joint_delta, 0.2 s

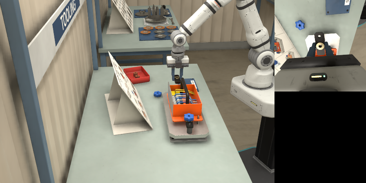R joints 15 19 114 0 46 -84, 508 -121 140, 0 0 -100, -94 35 0, 30. Torso joints 506. Camera 1286 1265 905, -32 -82 -47, -92 38 -3

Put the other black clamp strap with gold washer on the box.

R467502510503488531471
